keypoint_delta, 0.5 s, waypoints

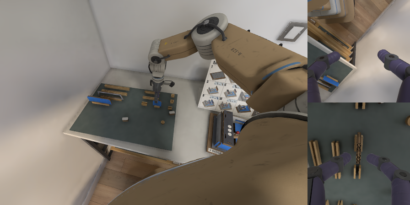R 22 558 475, 0 100 0, -19 0 -98, 24, tips 0 -20 146, 0 20 146. L -339 148 -91, -1 100 0, -87 -1 -49, 60, tips 0 39 146, 0 -38 146. Base. Head -31 52. Camera 651, 0 78 62, 100 0 0

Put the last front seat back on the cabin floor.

R501510500498499495500500504t500503500i500498500 L499500500506500503499499497t500500500i500500500 B500500500 E502500
